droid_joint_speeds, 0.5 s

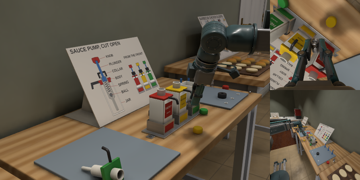R joints -24 92 35 33 -21 -81 -9, 604 157 118, 31 -25 -92, -50 77 -39, 17. Torso joints 639. Base. Camera 225 993 425, 57 -77 -29, -80 -59 -1

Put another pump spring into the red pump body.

[-0.23, 0.06, 0.089, 0.089, -0.69, -0.49, -1.37, 1.00, 0.000, 0.000, 0.000, 0.000]
